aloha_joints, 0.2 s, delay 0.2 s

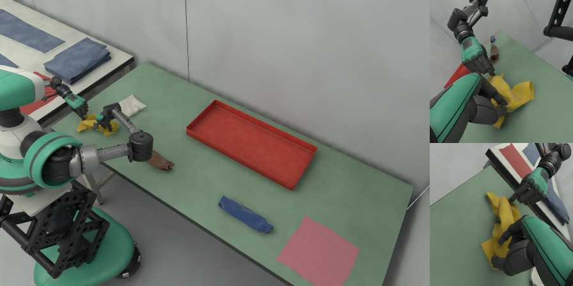R joints 80 28 -94 100 81 -45 -24, 424 71 39, 12 -1 -99, -3 100 -1, 12, tips 15 28 125, 15 66 125, 6 44 74, -10 40 66, -21 39 59. L joints 35 71 -49 97 130 -62 -91, 404 234 31, 0 -32 -95, -1 95 -32, 0, tips 12 -43 123, 17 -53 126, 6 -45 63, -10 -43 56, -22 -42 51. Torso joints 254. Base. Camera -218 -1026 1274, 55 36 -76, 58 -82 3
[0.617, 1.235, -0.855, 1.697, 2.262, -1.090, -1.583, 0.00, 0.012, -0.043, 0.123, 0.017, -0.053, 0.126, 0.006, -0.045, 0.063, -0.010, -0.043, 0.056, -0.022, -0.042, 0.051, 1.398, 0.495, -1.642, 1.752, 1.416, -0.780, -0.422, 0.13, 0.015, 0.028, 0.125, 0.015, 0.066, 0.125, 0.006, 0.044, 0.074, -0.010, 0.040, 0.066, -0.021, 0.039, 0.059, 0.254, 0.000, 0.000, 0.000]

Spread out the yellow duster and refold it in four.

[0.619, 1.239, -0.853, 1.701, 2.263, -1.091, -1.581, 0.00, 0.020, -0.079, 0.102, 0.025, -0.013, 0.101, 0.007, -0.045, 0.063, -0.010, -0.043, 0.056, -0.021, -0.042, 0.051, 1.414, 0.494, -1.664, 1.800, 1.240, -0.750, -0.105, 0.13, 0.015, 0.027, 0.125, 0.015, 0.066, 0.126, 0.006, 0.044, 0.074, -0.010, 0.040, 0.066, -0.021, 0.039, 0.060, 0.252, 0.000, 0.000, 0.000]
